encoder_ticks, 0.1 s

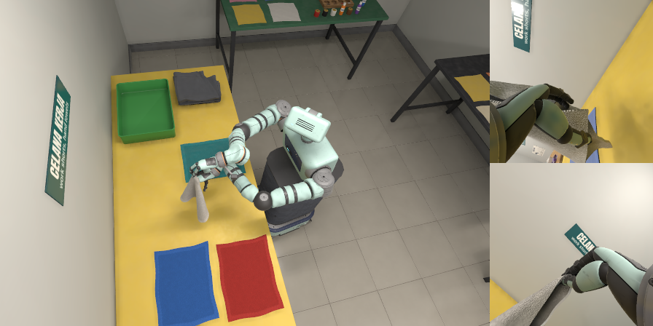R joints 113 8 -30 57 36 -108 84, 672 58 467, 61 -8 -79, 78 -11 62, 0, tips 14 36 104, 18 42 105, 3 40 105. L joints 98 20 -75 77 62 -123 117, 650 3 175, 41 42 -81, -88 -6 -47, 60, tips 13 -3 105, 17 -76 105, 4 -76 105. Torso joints 184. Base. Camera 776 601 1532, -26 -43 -87, -92 38 9
3338,2145,1704,2691,2460,822,3006,0,14,36,104,18,42,105,3,40,105,3166,2276,1192,2929,2755,651,3380,60,13,-3,105,17,-76,105,4,-76,105,184,0,0,2048

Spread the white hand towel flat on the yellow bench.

3339,2144,1704,2690,2460,821,3007,0,20,75,75,13,12,86,5,26,96,3164,2282,1191,2937,2754,649,3380,60,13,-3,104,17,-76,105,4,-76,105,184,0,0,2048
